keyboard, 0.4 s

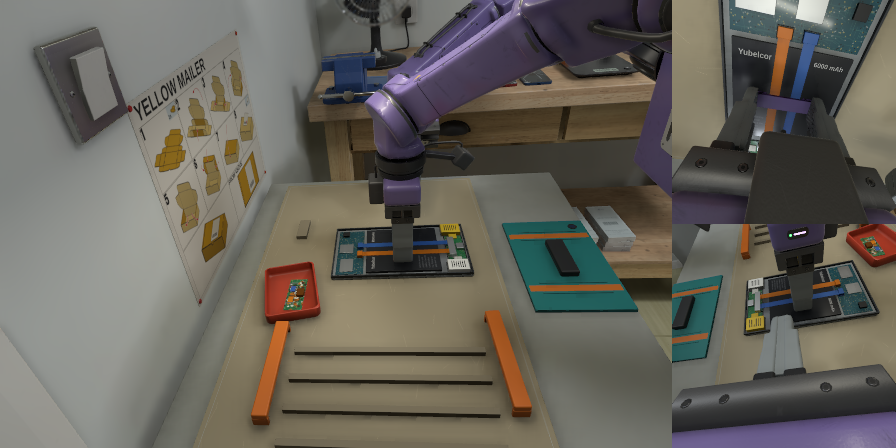R 97 358 678, -7 45 -89, -100 0 8, 0. L 61 413 565, -1 100 0, 8 0 100, 55. Base. Camera 449, -6 55 83, 99 10 0

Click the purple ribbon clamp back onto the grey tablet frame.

L> r1 w1 x10
